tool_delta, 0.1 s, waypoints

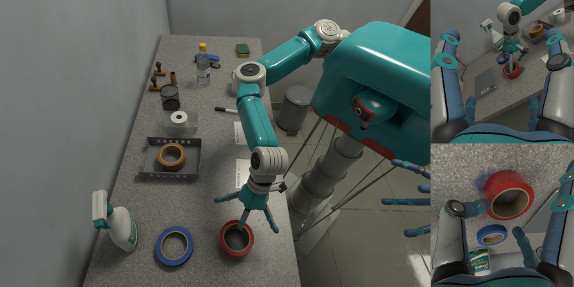R 99 660 227, -17 94 -30, -42 -35 -84, 48, tips 0 -31 123, 92 0 112, 0 30 123, -93 0 111. L 404 447 200, -97 18 15, 10 -25 96, 126, tips 0 73 123, 73 0 123, 0 -73 123, -73 0 123. Camera 768, 2 80 60, 100 -2 0

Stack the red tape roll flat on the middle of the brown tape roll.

R500500500499500500501t500500500i504500496m500500500r497500497 L500500500500500500500
